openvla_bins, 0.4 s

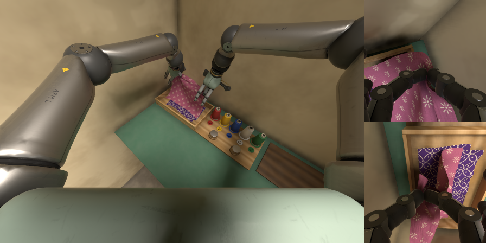R 140 -163 692, -11 39 91, -61 70 -37, 0, tips 0 -10 144, 23 77 145, 0 5 144, -23 77 145. L -29 -300 771, 2 -8 100, 87 -49 -6, 0, tips 0 11 143, 23 -78 145, 0 -4 144, -23 -78 145. Base. Head 0 56. Camera 1459, 0 -56 -83

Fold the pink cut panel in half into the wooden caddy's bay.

134 105 107 143 138 127 1 128 128 128 128 128 128 128 128 128 128 128 128 131 112 111 122 137 79 0 128 128 128 128 128 128 128 128 128 128 128 128 128 128 128 128 128
